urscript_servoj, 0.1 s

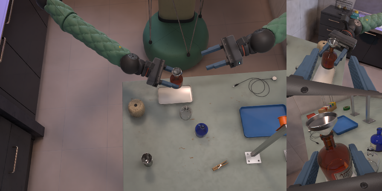R joints 74 42 -87 99 -40 23 -67, 827 20 956, 18 94 -27, 98 -19 -1, 54. L joints 61 55 -60 109 122 -36 -47, 795 129 1064, 26 -93 -26, -96 -27 -1, 56. Torso joints 641. Camera 1368 11 1998, -40 -11 -91, -8 99 -9
servoj([1.3000, 0.7306, -1.5228, 1.7279, -0.6910, 0.4061, -1.1709]) # right
rq_move(130) # right
servoj([1.0649, 0.9561, -1.0448, 1.9001, 2.1250, -0.6232, -0.8275]) # left
rq_move(125) # left
set_torso([0.641])

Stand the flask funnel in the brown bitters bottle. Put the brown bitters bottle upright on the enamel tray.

servoj([1.2782, 0.7271, -1.5139, 1.7193, -0.6927, 0.4087, -1.1874]) # right
rq_move(153) # right
